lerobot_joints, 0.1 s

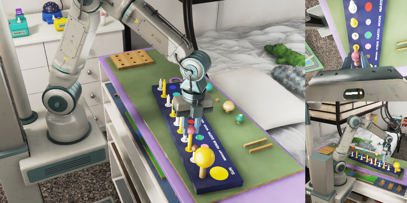R joints 27 18 -21 107 8 57 50, 385 -323 116, 0 0 -100, 98 -20 0, 27. Torso joints 542. Base. Camera -49 -999 754, 34 76 -56, 91 -42 -1
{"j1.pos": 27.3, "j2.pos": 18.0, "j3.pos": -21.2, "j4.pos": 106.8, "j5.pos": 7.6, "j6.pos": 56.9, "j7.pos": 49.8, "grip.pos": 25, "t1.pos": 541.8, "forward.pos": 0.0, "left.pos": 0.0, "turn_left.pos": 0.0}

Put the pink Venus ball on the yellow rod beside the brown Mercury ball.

{"j1.pos": 27.5, "j2.pos": 17.8, "j3.pos": -21.0, "j4.pos": 107.1, "j5.pos": 8.0, "j6.pos": 56.6, "j7.pos": 49.4, "grip.pos": 44, "t1.pos": 542.2, "forward.pos": 0.0, "left.pos": 0.0, "turn_left.pos": 0.0}
